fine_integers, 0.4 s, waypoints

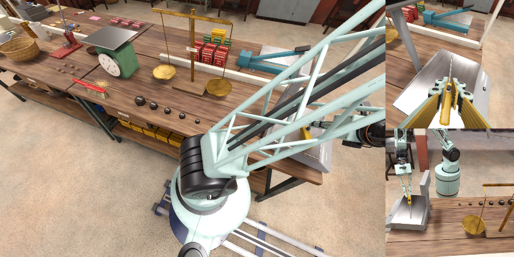R -354 -442 201, 14 -65 -75, -98 -21 0, 11. Base. Camera 7 144 748, 22 -52 -82, -92 -39 0
-35381,-44182,20122,20089,-16233,7619,1140,0,0,0

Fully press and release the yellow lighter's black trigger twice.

-35171,-45446,19855,20039,-16192,7661,0,-16,-1,-1
